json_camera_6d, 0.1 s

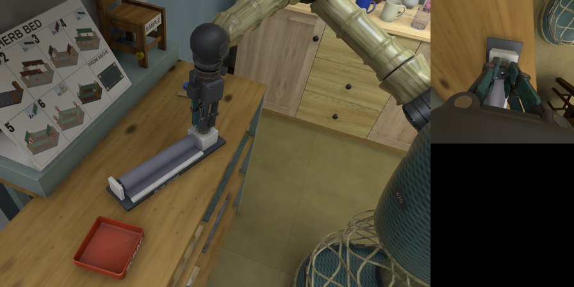R -32 -65 893, -8 70 71, 61 60 -52, 20. Camera 686, 8 -70 -71
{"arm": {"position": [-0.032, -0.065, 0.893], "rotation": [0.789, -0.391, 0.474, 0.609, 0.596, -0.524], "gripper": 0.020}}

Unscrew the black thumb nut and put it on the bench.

{"arm": {"position": [-0.031, -0.067, 0.890], "rotation": [0.703, -0.465, 0.538, 0.707, 0.539, -0.458], "gripper": 0.000}}
